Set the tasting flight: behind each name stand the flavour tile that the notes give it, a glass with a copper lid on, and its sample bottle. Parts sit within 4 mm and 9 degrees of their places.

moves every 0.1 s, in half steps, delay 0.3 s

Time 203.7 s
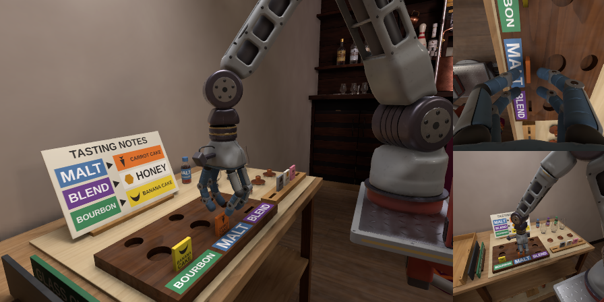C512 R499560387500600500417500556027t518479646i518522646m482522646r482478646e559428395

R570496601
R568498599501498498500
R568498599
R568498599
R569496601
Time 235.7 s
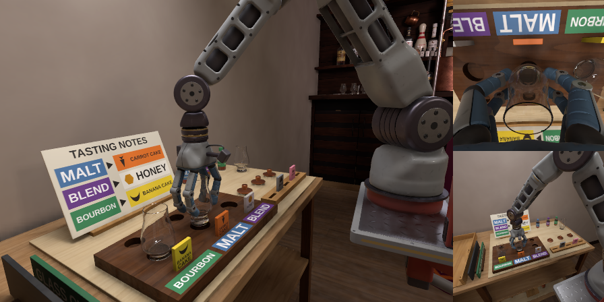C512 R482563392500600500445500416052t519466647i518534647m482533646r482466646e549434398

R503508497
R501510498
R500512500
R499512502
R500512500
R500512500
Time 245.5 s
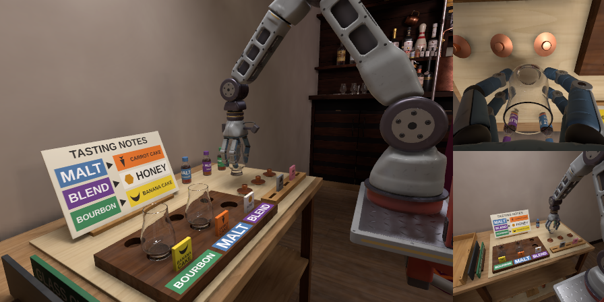C512 R508559470500600501445501416050t519467646i518533646m482532646r482468646e564430433

R482494388
R483496386
R482500391
R486510402
R486518420
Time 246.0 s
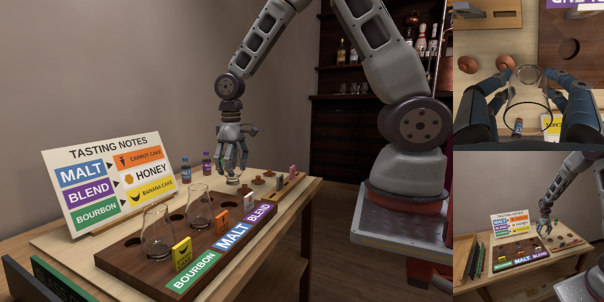C512 R504558442500600501445501416050t519467646i518533646m482532646r482468646e564426420

R492524451
R497522476
R500516494
R498506499499500502500
hold
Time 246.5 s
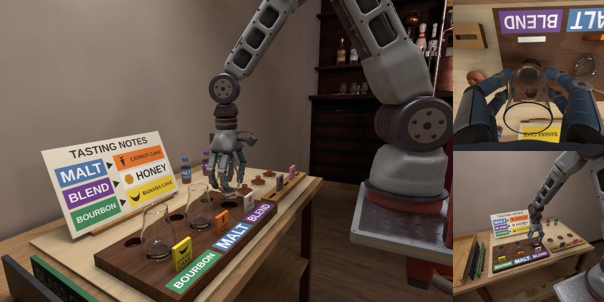C512 R500561420500600501445501416050t519467646i518533646m482532646r482468646e561427411

hold
hold
R501500498
R503504497503500500500
R503508497
R501510498
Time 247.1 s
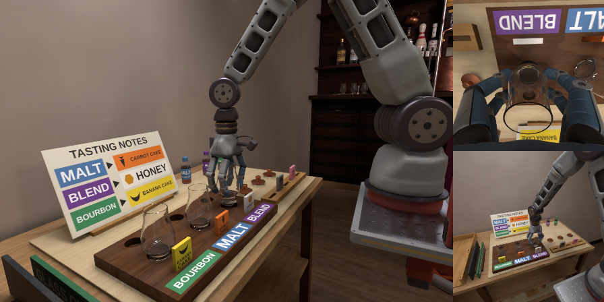C512 R500563419500600500445500416050t519467646i518533646m482532646r482468646e560428411

R500512500
R500512500
R500512500
R502512501
R500512500
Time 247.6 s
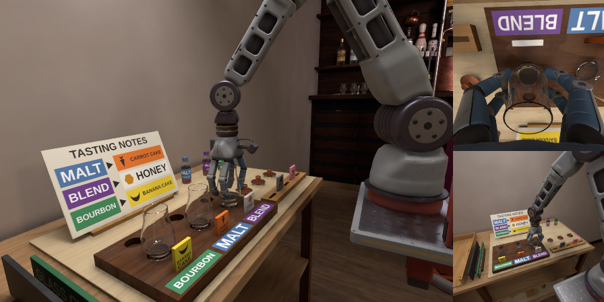C512 R500564419500600501445501416050t519467646i518533646m482532646r482468646e559428410

R500512500
R500508500
hold
R500500500
hold
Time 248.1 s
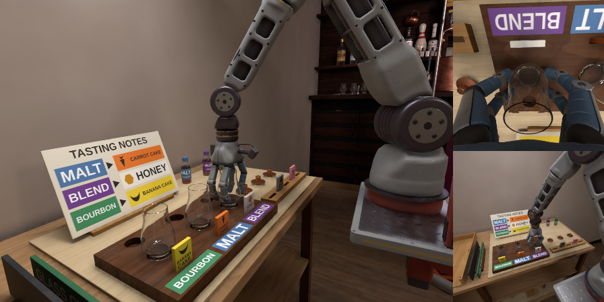C512 R501568419500600501445501416050t519467646i518533646m482532646r482468646e556430411

hold
R500502500t500508499i501488498m501488498r501512498
Rt500499500i500499500m500499500r500501500
Ri500501500m500501500r500499500
hold
Rt500499500i500501500m500501500r500499500
hold
Rt500495500i500504500m500505500r500495500
Rt500491500i500509500m500510500r500490500
Rt500489500i500512500m500512500r500488500
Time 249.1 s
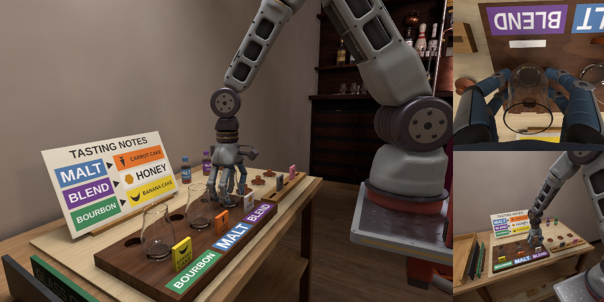C512 R500569419500600501445501416054t519465646i518535646m482535646r482465646e556430411

Rt500492500m500510500
Rm500505500
hold
hold
hold
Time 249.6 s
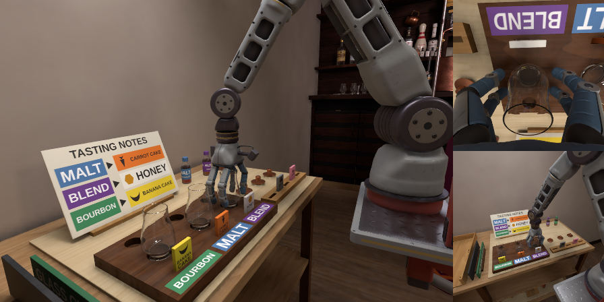C512 R501569419500600501445501416078t519453646i518547647m482547646r482453647e556430411

R500492500
R500480500
R500456500
R500428500
R502410507
R504410517
R509430542
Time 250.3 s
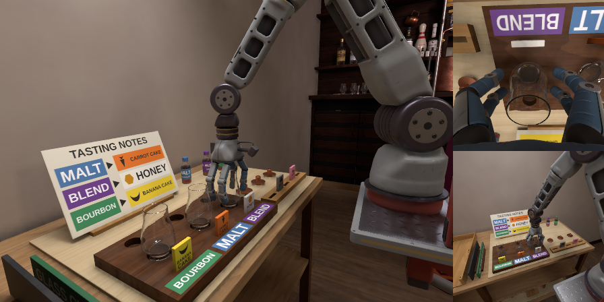C512 R500565419500600501445501416079t519453646i518548646m482548646r482452646e559428410

R516452571
R522484595
R524512604
R526542603
R524564596500500500500
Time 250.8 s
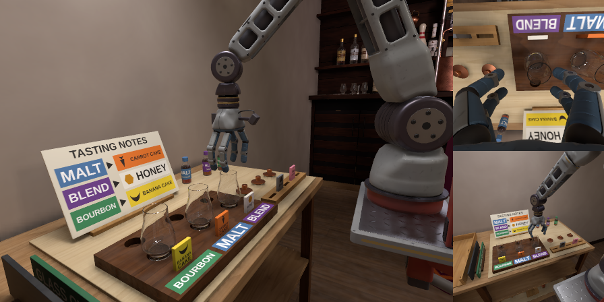C512 R502546427500600501445501416079t519453646i518548646m482548646r482452646e572422411

R520574582
R516574568
R513558550
R508542533
R506522518500500500500
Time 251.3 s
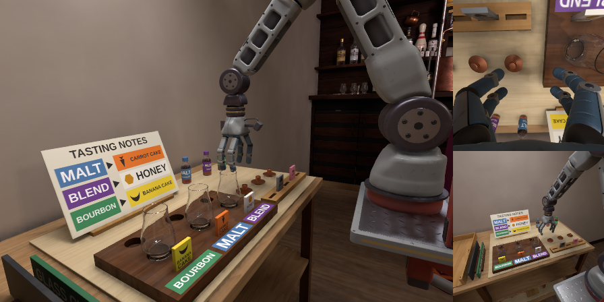C512 R508556451500600500445500416079t519453646i518548646m482548646r482452646e567426423

R502510507
hold
hold
R502510504t500505500i500496500m500496500r500504500
R502524507t500508500i500493500m500493500r500507500
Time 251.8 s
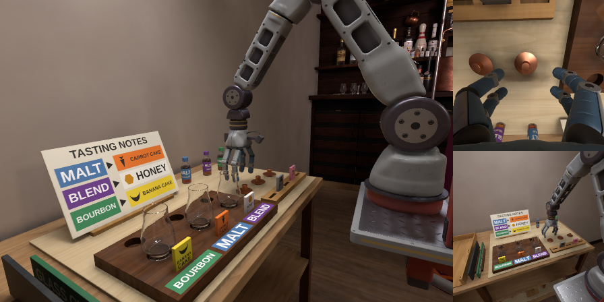C512 R510566458500600500445500416079t519453646i518548646m482548646r482452646e562430430

R502542507t500511500i500490500m500490500r500510500
R502552504t500511500i500489500m500489500r500511500
R503544503t500511500i500488500m500488500r500512500
R502530501t500511500i500488500m500488500r500512500
Rt500510500i500488500m500488500r500512500
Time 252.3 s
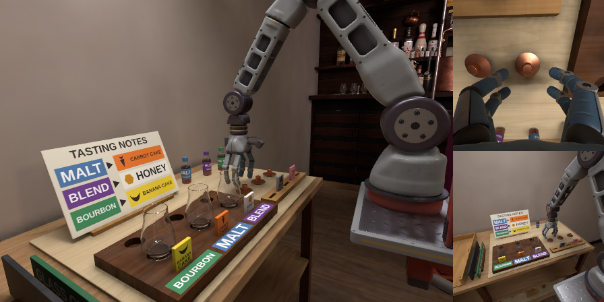C512 R510571459500600500445500416062t519462646i518540646m482540647r482460646e560432432

Rt500502499i500496499m500496499r500504499
R500500500t500508498i500488497m500488497r500512497
Rt500502500i500498500m500498500r500502500
R500500500t500500501i500498500m500498500r500502500
Rt500506499i500490498m500490498r500510498
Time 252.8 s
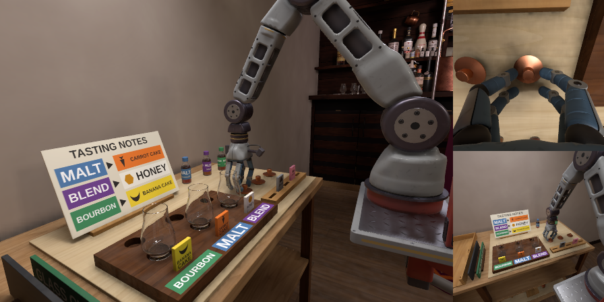C512 R511577460500600500445500416035t519475646i518526646m482525646r482475646e556435434

Rt500502501i500499501m500499501r500501501
Rt500503500i500498501m500498501r500502501
Rt500502501i500499502m500499502r500501502
Rt500504501i500497501m500497501r500503501
Ri500496500m500496500r500504500
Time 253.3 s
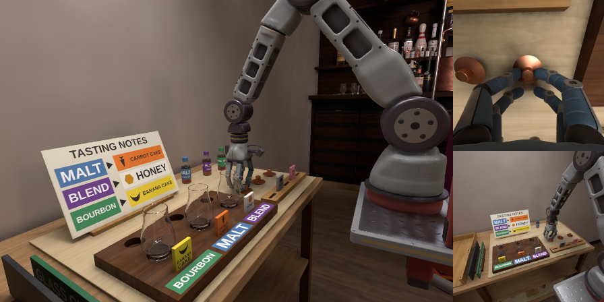C512 R511577460500600500445500416020t519481645i518517645m482517645r482484645e556435434

Rt499500500i500495500m500495500r500505500
Ri500499500m500495500r500505500
Rt500506498i500495498m500496498r500504498
Rt500512496i500488495m500490495r500510495
Rt500516494i500481491m500484492r500516492
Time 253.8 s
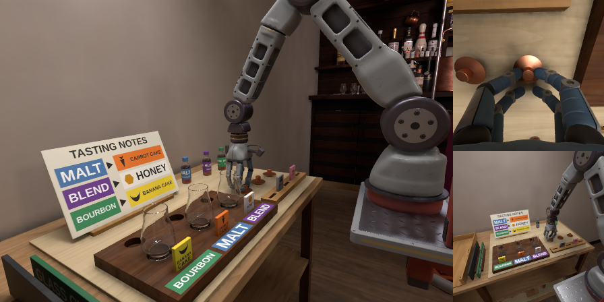C512 R511577460500600500445500416018t518483647i518516647m482514647r482486647e556435434

R500494500t500515494i500479491m500486493r500514493
R500484500
R492468494m500489495r500511495
R480452480
R461442462
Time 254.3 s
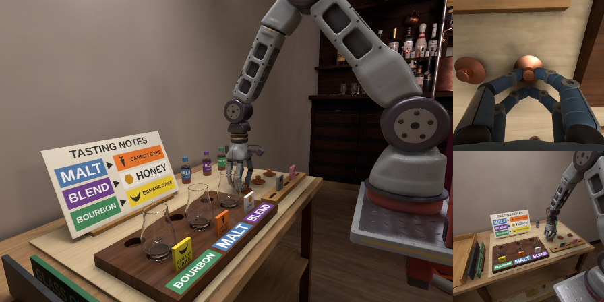C512 R511576460500600500445500416015t518485647i518516646m482506643r482494643e556435434

R443438444
R427440431
R423442424
R421448420
R423450417
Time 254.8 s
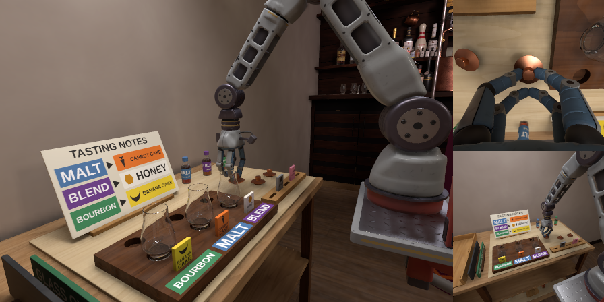C512 R502563451500600500445500416015t518485647i518516646m482506643r482494643e559431427

R429454411
R438458403
R447462395i499479491
R455464392
R459468390
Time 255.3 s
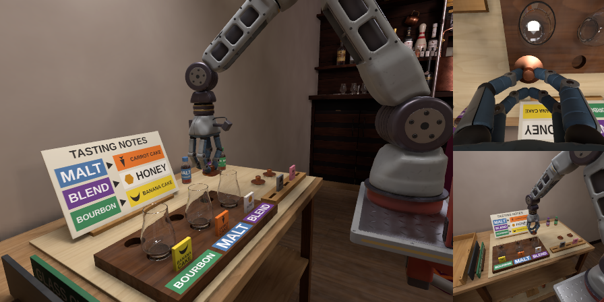C512 R483551431500600501445501416015t518485647i518516646m482506643r482494643e556430416

R462472387
R463476385i499479491
R465480384i499479491
R465486384i499479491
R463492382i499479491
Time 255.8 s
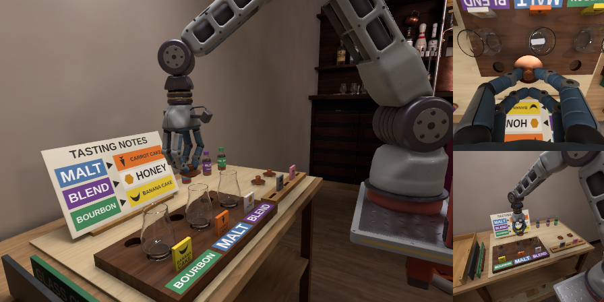C512 R472542403500600501445501416015t518485647i518516646m482506643r482494643e553431404

R466500388i498479491
R472510400i498479491
R478520427i498479491
R488524458i498479491
R494522485t501514494i498479491
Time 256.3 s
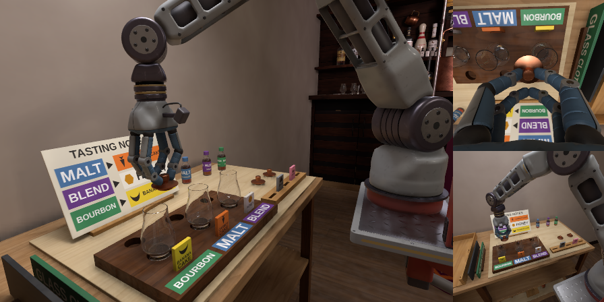C512 R464540377500600501445501416015t518485647i518516646m482506643r482494643e547436392

Ri498479491
Ri498479491
Ri498479491
R500500500i498479491
Ri498479491
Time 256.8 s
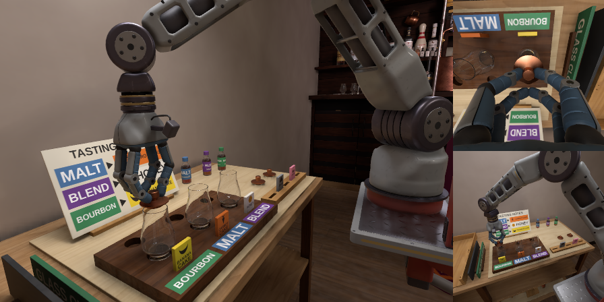C512 R461545367500600501445501416015t519485647i518516646m482506643r482494643e543440387

R500504503i498479491
R499506504i498479491
R499510504i498479491
R499508502i498479491
R500510500i498479491
R500508500i498479491
R500510500i498479491
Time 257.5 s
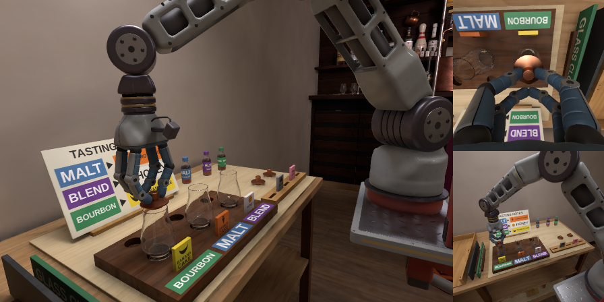C512 R461546368500600500445500416015t519485647i518516646m482506643r482494643e543441387

R500508500i498479491
Ri498479491
Ri498479491
Ri498479491
Ri498479491
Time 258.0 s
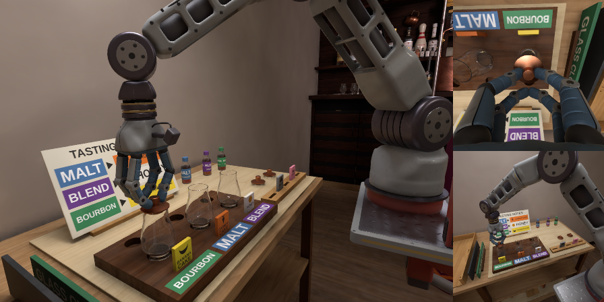C512 R461548368500600500445500416015t519485647i518516646m482506643r482494643e542441387

Ri499479491
Rt500507498i499489496m500494498r500506498
Rt500501500i500499500m500499500r500501500
Rt500499500i500501500m500501500r500499500
hold
Rt500499499i500500499m500501499r500499499
Ri500501500
Rt500495500i500505500m500505500r500495500
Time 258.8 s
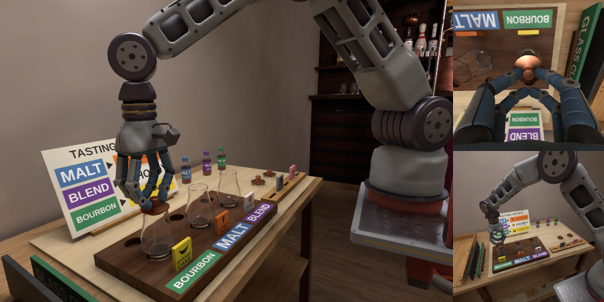C512 R461548368500600500445500416017t519484647i518517647m482507644r482493644e542441387

Rt500492500i500508500m500513502r500487502
Rt500490500i500510500m500517503r500483503
Rm500515502r500485502
Ri500503500
Rm500505501r500495501
R500494500
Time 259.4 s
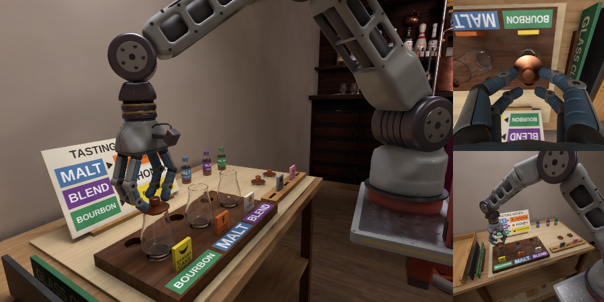C512 R461548368500600500445500416036t519474647i518526647m482521646r482479646e542441387

R500482500t499500500
R504466511
R511458527
R522464555
R531482581
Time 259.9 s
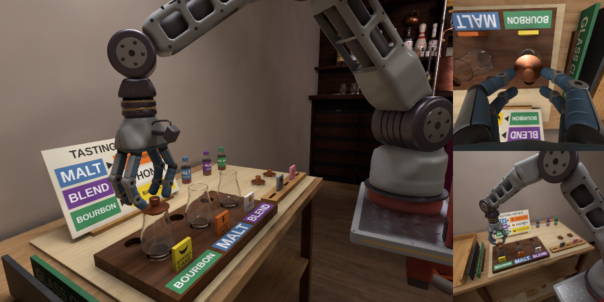C512 R461546368500600500445500416040t519472646i518528647m482528647r482472647e542441387

R538500600
R543512607
R543518607
R543522607
R543522607
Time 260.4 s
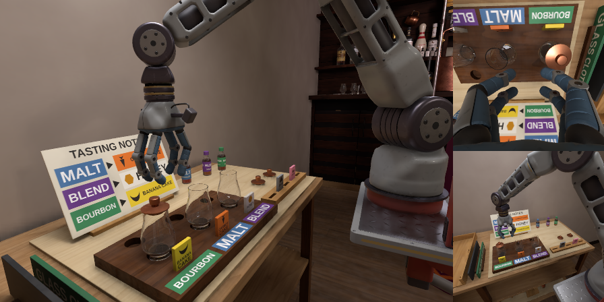C512 R468541385500600500445500416040t518472646i518528647m482528647r482472647e549434395

R543522607
R544522606
R546524604
R548524604
R553526602
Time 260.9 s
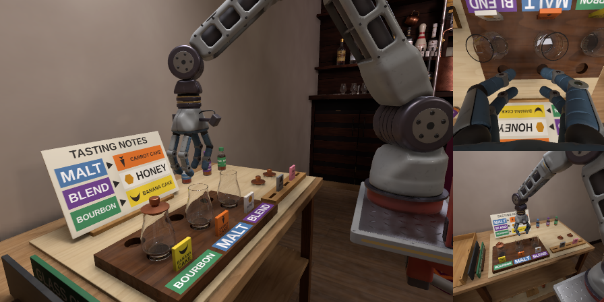C512 R479546412500600500445500416040t518472646i518528647m482528647r482472647e556430406

R558526599
R562526597
R565528594
R566528592
R567526591
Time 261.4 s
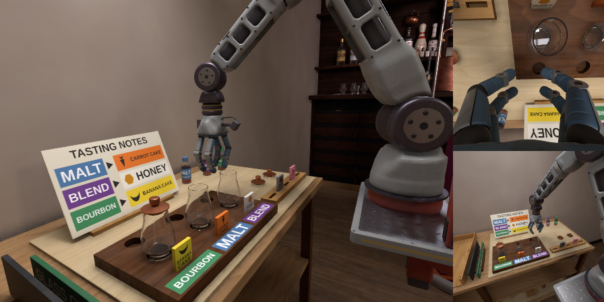C512 R492552437500600500445499416040t518472646i518528647m482528647r482472647e560428417

R569526592
R570528591
R570528591
R567526585
R559524576
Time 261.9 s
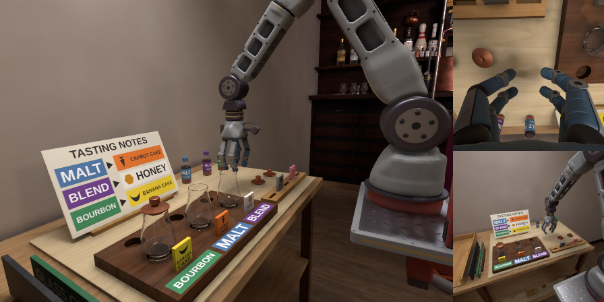C512 R509559460500600499445499416040t518472646i518528647m482528647r482472647e565428428

R546518560
R532512540
R518506523
hold
hold
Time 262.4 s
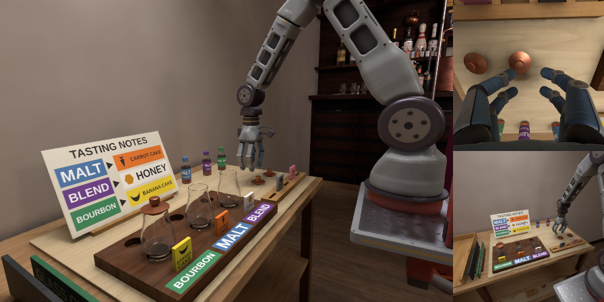C512 R523565478500600499445499416040t518472646i518528647m482528647r482472647e569430439

hold
R502512501t500501500i500498500m500498500r500502500
R503526505t500505500i500495500m500495500r500505500
R503544505i500495500
R502550504t501500500i500499500m500499500r500501500
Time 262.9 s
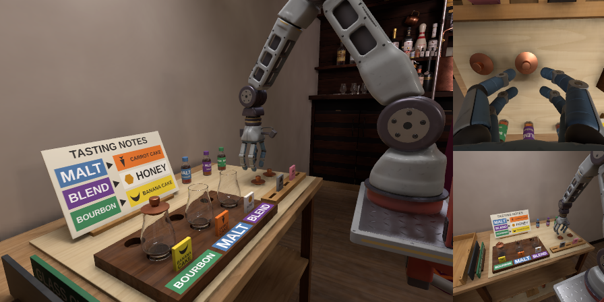C512 R525566480500600500445500416040t518472646i518528647m482528647r482472647e569430440

R502544501t500504499i500493498m500493498r500507498
R500530500t500501500i500499500m500499500r500501500
R500514500t500503499i500495499m500495499r500505499
Rt500500501i500502501m500502501r500498501
hold
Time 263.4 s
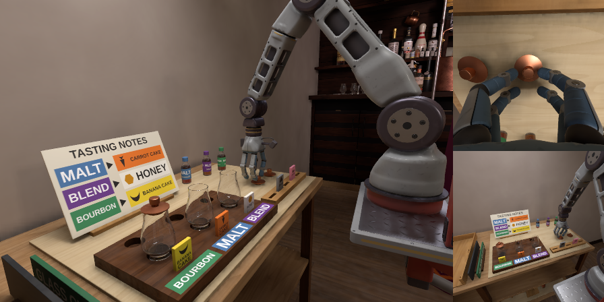C512 R525576481500600500445500416029t518477646i518521646m482521646r482479646e565434445

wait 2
Rt500504500i500496500m500496500r500504500
Rt500506500i500495500m500495500r500505500
Rt500506500i500495500m500495500r500505500
Rt500506500i500495500m500495500r500505500
Rt500506500i500495500m500495500r500505500
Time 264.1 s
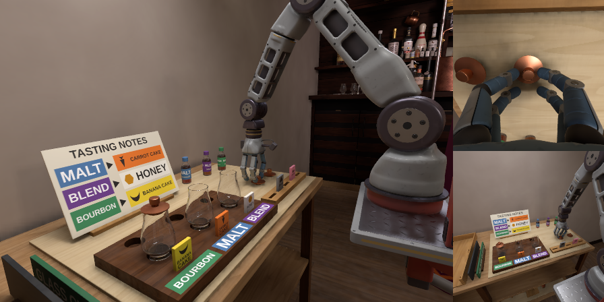C512 R525577481500600500445500416028t518478647i518522647m482522647r482478647e564435446

Rt500501500i500499500m500495500r500505500
Rt500500499m500495500r500505500
Rt500507497i500491496m500494497r500506497
Rt500513495i500483493m500488494r500512494
Rt500517493i500478490m500483491r500517491
